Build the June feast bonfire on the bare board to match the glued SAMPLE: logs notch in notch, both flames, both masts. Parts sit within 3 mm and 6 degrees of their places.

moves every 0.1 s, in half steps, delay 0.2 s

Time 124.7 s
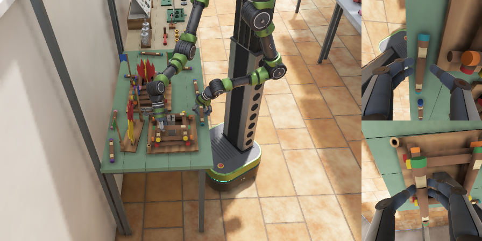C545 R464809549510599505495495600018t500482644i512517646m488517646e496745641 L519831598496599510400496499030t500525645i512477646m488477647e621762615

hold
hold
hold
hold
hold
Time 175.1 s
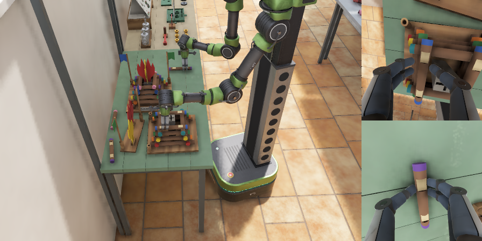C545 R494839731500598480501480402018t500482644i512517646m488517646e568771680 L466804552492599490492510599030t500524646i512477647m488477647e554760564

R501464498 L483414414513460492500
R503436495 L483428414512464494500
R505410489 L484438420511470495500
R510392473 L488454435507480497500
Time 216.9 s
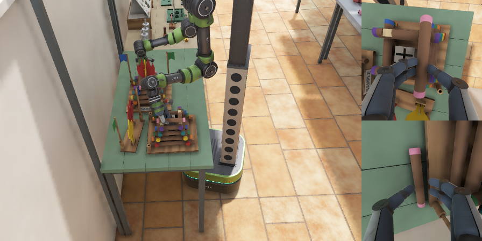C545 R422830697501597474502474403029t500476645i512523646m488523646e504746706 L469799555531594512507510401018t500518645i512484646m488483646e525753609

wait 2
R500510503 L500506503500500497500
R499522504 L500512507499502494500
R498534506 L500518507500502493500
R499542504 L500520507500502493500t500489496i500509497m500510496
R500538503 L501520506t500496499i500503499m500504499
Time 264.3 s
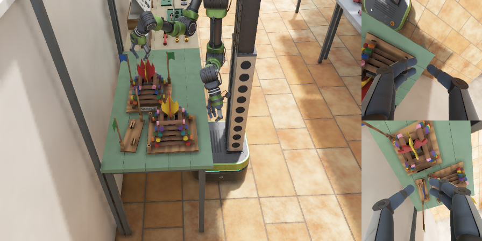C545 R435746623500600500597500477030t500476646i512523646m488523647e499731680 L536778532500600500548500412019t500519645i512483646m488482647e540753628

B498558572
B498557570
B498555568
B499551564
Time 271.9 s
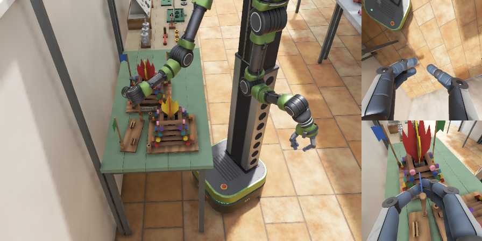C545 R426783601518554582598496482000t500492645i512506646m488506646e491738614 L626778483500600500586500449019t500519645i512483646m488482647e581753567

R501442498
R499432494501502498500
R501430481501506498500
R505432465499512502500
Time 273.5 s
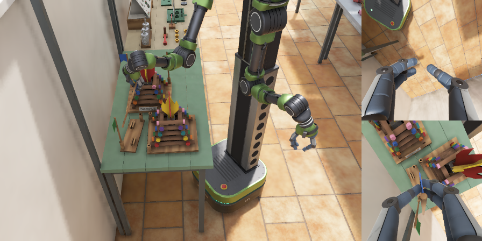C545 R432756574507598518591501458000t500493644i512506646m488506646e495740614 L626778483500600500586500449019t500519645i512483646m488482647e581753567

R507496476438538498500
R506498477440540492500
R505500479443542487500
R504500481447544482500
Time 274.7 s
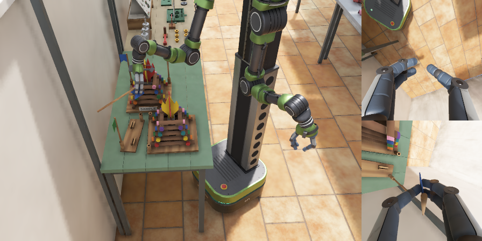C545 R436754561500563423526425439000t500493644i512506646m488506646e502749635 L626778483500600500586500449019t500519645i512483646m488482647e581753567

R505502479471542448500
R505500479474540447500t500519490i500483491m500482491
R505500476476538444500
R505500476478536441500
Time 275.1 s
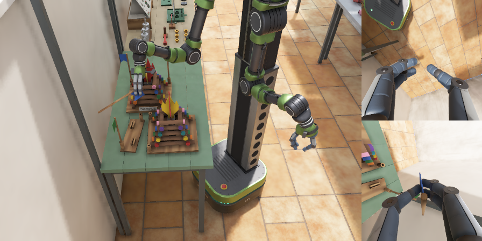C545 R436754557495550413491413451000t500493644i512506646m488506646e503749637 L626778483500600500586500449019t500519645i512483646m488482647e581753567

R503502475482534438500
R504500473486532436500
R505500469488530435500
R506500467491526433500
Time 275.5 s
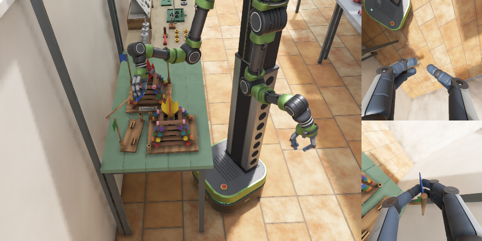C545 R437753554490540409451418469000t500493644i512506646m488506646e503749638 L626778483500600500586500449019t500519645i512483646m488482647e581753567

R505502462495522430500
R507502456498518430500
R509506443505512430500
R511510429511508432500
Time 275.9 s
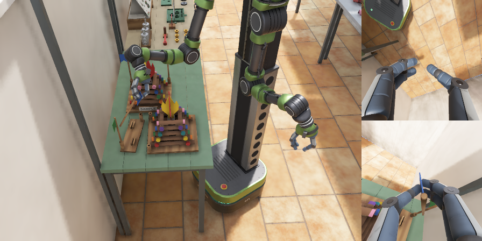C545 R438753549491539408419444484000t500493644i512506646m488506646e500748636 L626778483500600500586500449019t500519645i512483646m488482647e581753567

R515524417519508442500
R517540414522512455500
R518558427517522473500
R514566446509532487500
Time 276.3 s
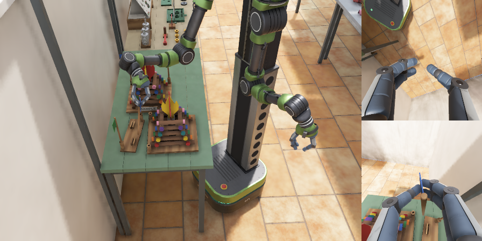C545 R440755538502546411402482488000t500493644i512506646m488506646e493744630 L626778483500600500586500449019t500519645i512483646m488482647e581753567

R510564473502528497500
R504552488
R500534497
hold
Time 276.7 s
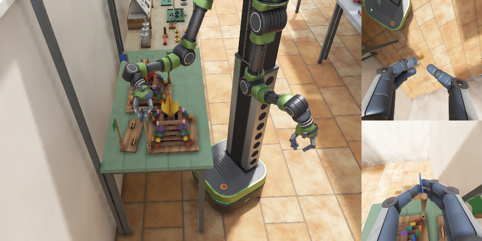C545 R443765527495553415400495502000t500493644i512506646m488506646e495745627 L626778483500600500586500449019t500519645i512483646m488482647e581753567

hold
R500504497
hold
hold
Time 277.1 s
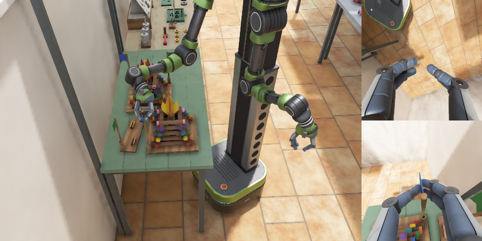C545 R443769527493552415400495505000t500493644i512506646m488506646e497745628 L626778483500600500586500449019t500519645i512483646m488482647e581753567

hold
hold
hold
R500504500502502501500
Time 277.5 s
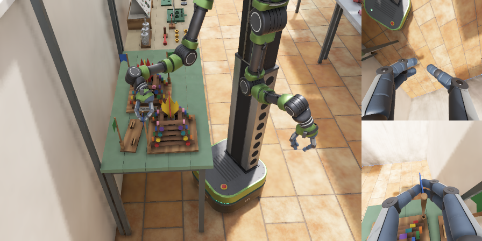C545 R443769527493552415400495505000t500493644i512506646m488506646e497745628 L626778483500600500586500449019t500519645i512483646m488482647e581753567

R501506506503504502500
R503508507
R502508504502504501500
R500508500
hold
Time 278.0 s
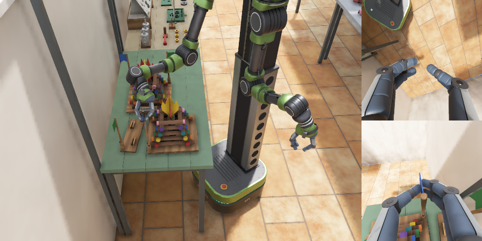C545 R443770528491553416400494506000t500493644i512506646m488506646e498746629 L626778483500600500586500449019t500519645i512483646m488482647e581753567

R498506496
hold
R500508497
R500510497
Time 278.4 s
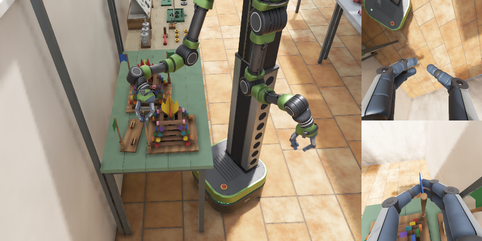C545 R443771528490553416400494507000t500493644i512506646m488506646e499746629 L626778483500600500586500449019t500519645i512483646m488482647e581753567

R500514497
R500512497
R500510497
hold
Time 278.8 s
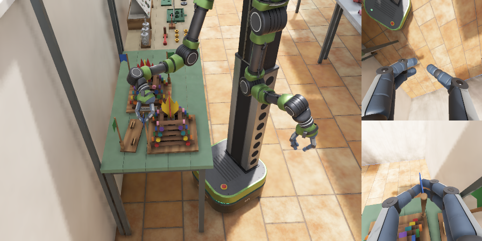C545 R443773528490553416400494508000t500493644i512506646m488506646e499746629 L626778483500600500586500449019t500519645i512483646m488482647e581753567

Rt500518491m500482490
hold
hold
hold
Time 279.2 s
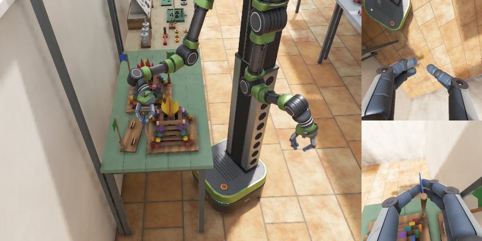C545 R443773529490553416400493507000t500492644i512506646m488505646e499746629 L626778483500600500586500449019t500519645i512483646m488482647e581753567

hold
R500512497t500514494i500487493m500486493
R500526497t500510496i500489495m500489495
R500540497498500499500t500508497i500491496m500491495
R500546497t500505498i500494497m500493497
R500542497t500502499i500498499m500498499
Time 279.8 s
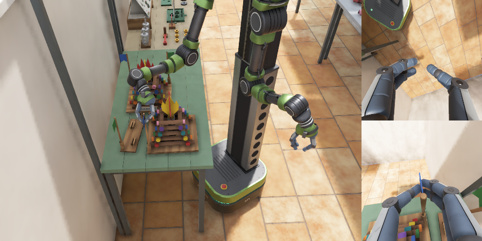C545 R443775529490553416400494507000t500492645i512505646m488505646e499746629 L626778483500600500586500449019t500519645i512483646m488482647e581753567

R500534497t500500499i500501500m500501500
R500520497t500499500i500502500m500502500
Rt500497500i500503500m500503500
Rt500496500i500504500m500504500
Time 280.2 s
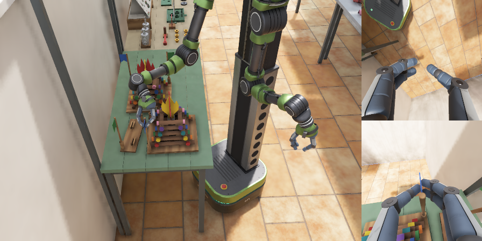C545 R443782528491552415400494507000t500491645i512507646m488507646e499746629 L626778483500600500586500449019t500519645i512483646m488482647e581753567

R500500497t500491500i500509500m500510500
R500488497t500493500
R498474496i500507500
R498450496
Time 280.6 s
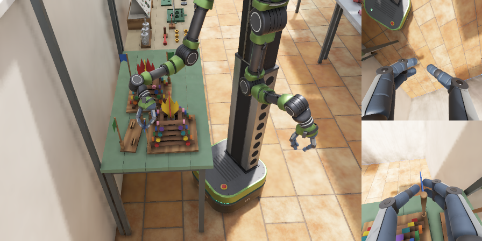C545 R443783529490552415400494508008t500486645i512511646m488511646e499746629 L626778483500600500586500449019t500519645i512483646m488482647e581753567

R497430498t500497500i500504500m500503500
R491424499
R477430501
R449444503500502500500
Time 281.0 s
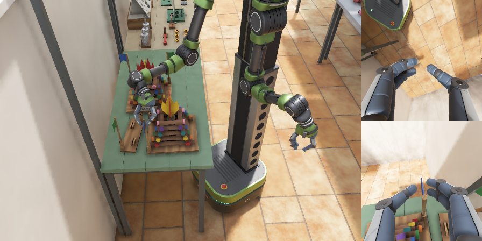C545 R443775528490553415400494508020t500481645i512518646m488518646e499746629 L626778483500600500586500449019t500519645i512483646m488482647e581753567

R419458506501506498500
R394474511501508498500
R380486513502510497500
R378496514504512498500
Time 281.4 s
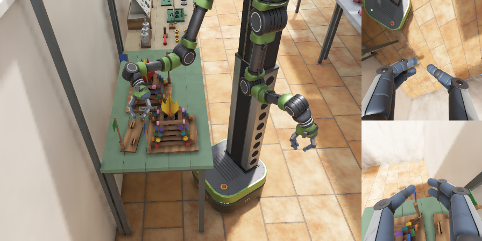C545 R436764529489553416401494509024t500479645i512520646m488520646e493744627 L626778483500600500586500449019t500519645i512483646m488482647e581753567

R381504511504512498500
R397516510503510500500
R418528508
R450536504502504501500
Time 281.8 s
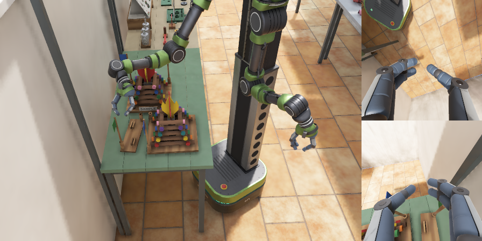C545 R414763532485554417401496515024t500479645i512520646m488520646e480736624 L626778483500600500586500449019t500519645i512483646m488482647e581753567

R477536501
R494526498
hold
hold
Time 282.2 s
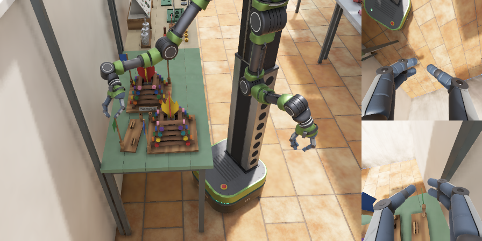C545 R403768533483555418402496518024t500479645i512520646m488520646e472730622 L626778483500600500586500449019t500519645i512483646m488482647e581753567

hold
hold
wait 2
R501516498500500497500
R501532498500502497500t500503500i500497500m500496500
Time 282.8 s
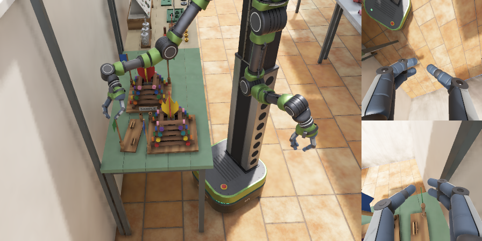C545 R403769533482555418402495518024t500479645i512520646m488520646e471730622 L626778483500600500586500449019t500519645i512483646m488482647e581753567

R501556498t500504500i500496500
R500570497m500496500
R500568497t500504500i500496500m500496500
R500554497t500504500i500496500m500496500
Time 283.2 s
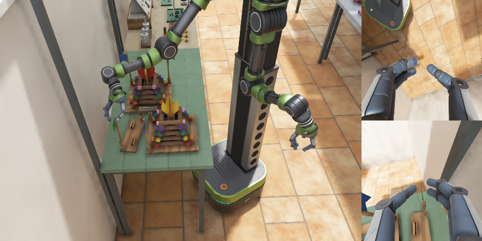C545 R403776534482555418402497519018t500482645i512518646m488517646e471729622 L626778483500600500586500449019t500519645i512483646m488482647e581753567

R501532498t500504500i500496500m500496500
Rt500504500i500496500m500495500
Rt500504500i500496500m500495500
Rt500504500i500496500m500495500
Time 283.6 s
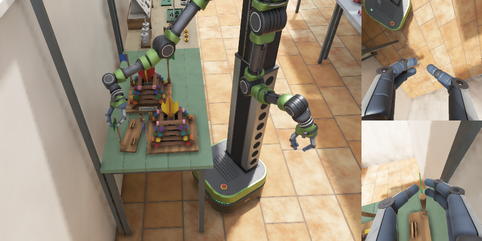C545 R403784533482554418402497519010t500486645i512513646m488512646e468726620 L626778483500600500586500449019t500519645i512483646m488482647e581753567

Rt500504500i500496500m500495500
R500500497t500504500i500496500m500495500
R500490497t500504500i500496500
R500476497t500501500i500498500m500499499
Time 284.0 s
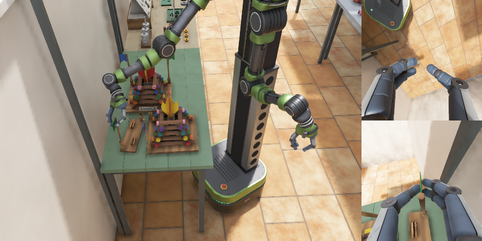C545 R403784534482555418402496519001t500490645i512509646m488507647e468726620 L626778483500600500586500449019t500519645i512483646m488482647e581753567

R500464497t500508496i500495497m500493496
R501456498t500516491i500488494m500486493
R501448498t500522487i500484492m500482491
R501438498t500520488
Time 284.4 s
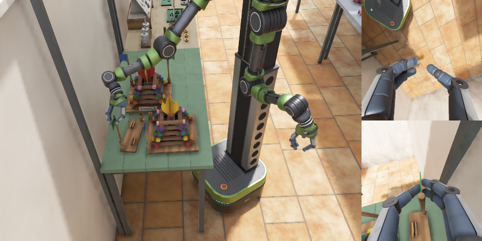C545 R403780533482555418402496519000t500492645i512507646m488506646e469727621 L626778483500600500586500449019t500519645i512483646m488482647e581753567

R496426499499494502500m500482491
R492422501499490502500t500519489
R483434503499488502500
R479456505500490500500
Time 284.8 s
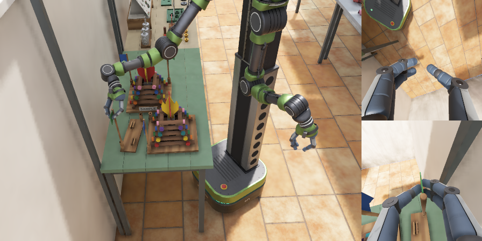C545 R403767534484554418401496516000t500493644i512507646m488506646e470729622 L626778483500600500586500449019t500519645i512483646m488482647e581753567

R482478504
hold
hold
hold
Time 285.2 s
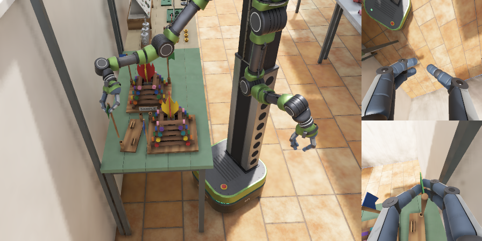C545 R400761535488554417401496512000t500493644i512507646m488506646e467725621 L626778483500600500586500449019t500519645i512483646m488482647e581753567

hold
hold
hold
B498496500
B492486499
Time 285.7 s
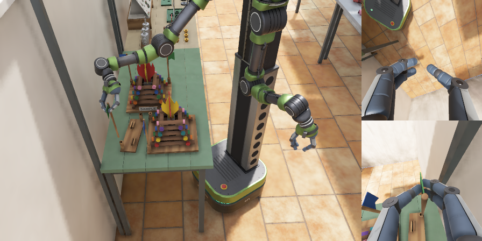C545 R400761535488554417401496512000t500493644i512507646m488506646e466725621 L626778483500600500586500449019t500519645i512483646m488482647e581753567

B484472499
R500498510498498499500 B477461498
B474456498
B475458498
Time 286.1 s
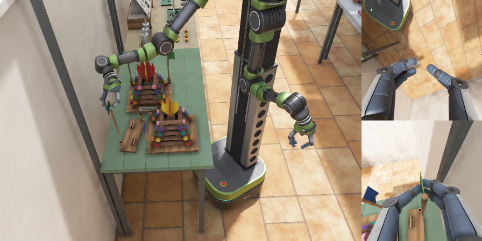C545 R399761542487555417401496512000t500493644i512507646m488506646e466725628 L625779490500600500586500448019t500519645i512483646m488482647e581753574

B480466499
B488479499
R505500486
hold
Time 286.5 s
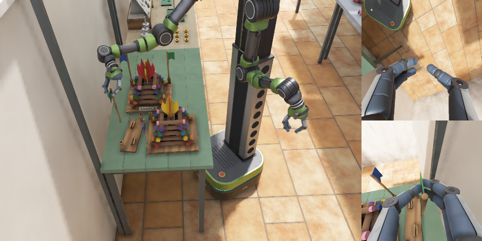C545 R398761566488553416401497512000t500493644i512507646m488506646e465725649 L624777513500600499585500448019t500519645i512483646m488482647e580753594

hold
hold
Rt500518490i500484492m500481491
hold
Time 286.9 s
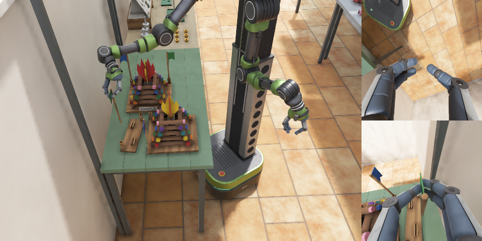C545 R398762563488555417401496512000t500493644i512507646m488506646e465725651 L624779509500600500585500448019t500519645i512483646m488482647e580753595

hold
hold
hold
hold
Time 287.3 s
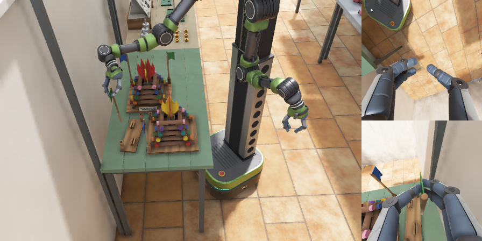C545 R398761566488554417401496512000t500493644i512506646m488506646e465725651 L624778512500600499585500448019t500519645i512483646m488482647e580753596

hold
hold
R506500502500496507500
R510506500501490513500
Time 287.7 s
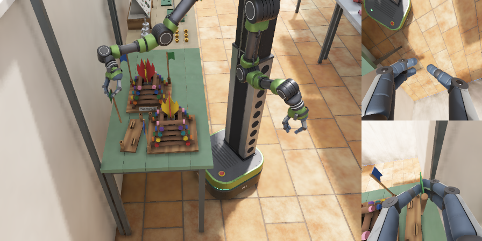C545 R398761564488554417401496512000t500493644i512506646m488506646e465725651 L624779511500600500585500448019t500519645i512483646m488482647e580753596

R516512492503482524500
R523518485504474535500
R529522479505466545500
R537526479505460548500
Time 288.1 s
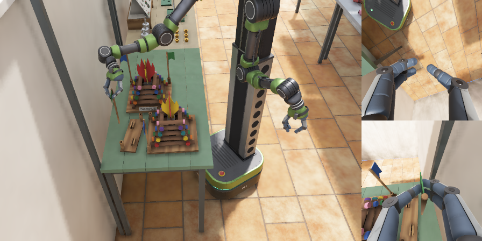C545 R400763564489554416401487505000t500493644i512506646m488506646e466725650 L624778511500600500585500448019t500519645i512483646m488482647e580753596

R540528482507456549500
R542528486507454549500
R544528490506452546500
R545528492508450545500
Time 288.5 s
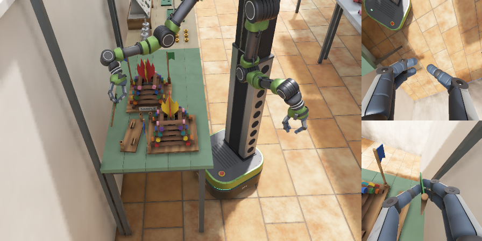C545 R406768560493554416411459481000t500493644i512507646m488506646e468726648 L624778511500600500585500448019t500519645i512483646m488482647e580753596

R546528494509446543500
R546528498510444541500
R548528502509444539500
R549528508511444537500
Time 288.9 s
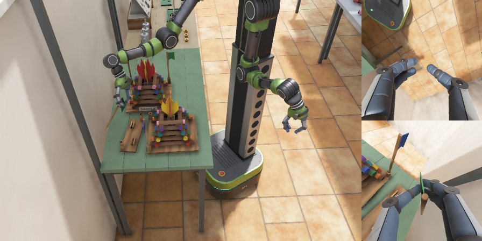C545 R414773558505557418435439454000t500493644i512507646m488506646e471727645 L624778511500600500585500448019t500519645i512483646m488482647e580753596

R548528512513442534500
R547528516514440532500
R545526520516440529500
R543526526516438526500
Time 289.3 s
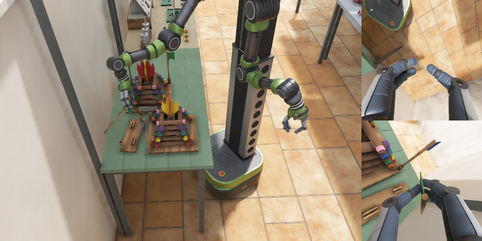C545 R422779559519565426470432433000t500493644i512507646m488505646e475728642 L624778511500600500585500448019t500519645i512483646m488482647e580753596

R541524529518438523500
R539522535521438522500
R537518538522438521500
R533516543523438519500
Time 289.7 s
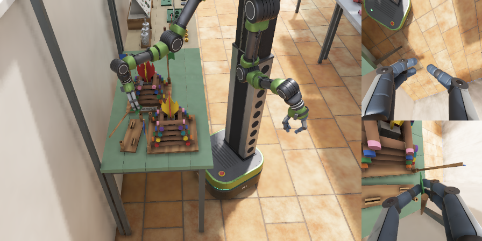C545 R430784564533575443509438422000t500493644i512507646m488505646e478729639 L624778511500600500585500448019t500519645i512483646m488482647e580753596

R529512545526438516500
R527508549528440515500
R523502551531440512500
R518498554532440510500
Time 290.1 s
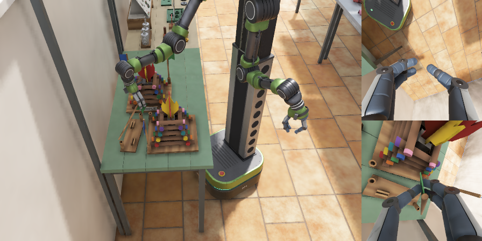C545 R436787572541586469545452424000t500493644i512506646m488505646e482730637 L624778511500600500585500448019t500519645i512483646m488482647e580753596

R514490556536442508500
R513486558537442507500
R511478557540444506500
R508472557541446505500
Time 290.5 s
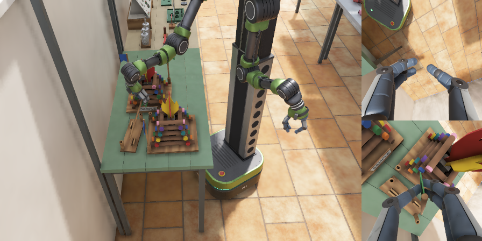C545 R439787582540592502572470438000t500493644i512506646m488505646e486731635 L624778511500600500585500448019t500519645i512483646m488482647e580753596

R505462555545448502500
R505456555546450501500
R503446551550452499500t500518491m500481490
R502440548550454499500
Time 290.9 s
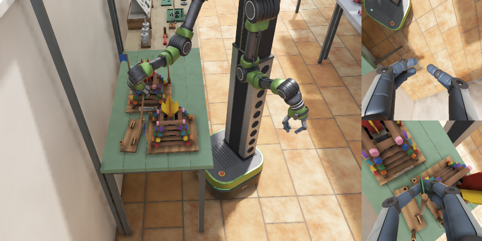C545 R439781592531587537590485459000t500493644i512506646m488505646e490732634 L624778511500600500585500448019t500519645i512483646m488482647e580753596

R503432544553458498500
R507430539551462497500
R508434530547470496500
R507448525538478498500
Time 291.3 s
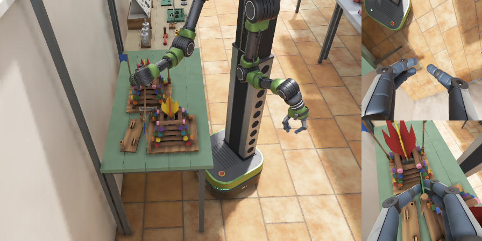C545 R440769602515568572599494485000t500493644i512506646m488505646e495734632 L624778511500600500585500448019t500519645i512483646m488482647e580753596

R504482515526486499500
R502516511516492499500
R501538506
R502542504
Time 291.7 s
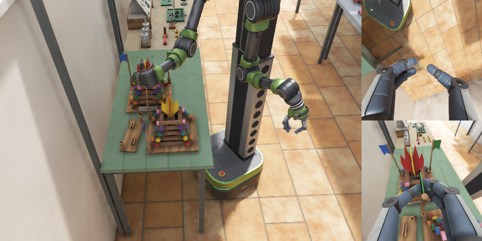C545 R440763605508554584600495494000t500493644i512506646m488505646e497734632 L624778511500600500585500448019t500519645i512483646m488482647e580753596

R500528503
hold
R500502503
hold
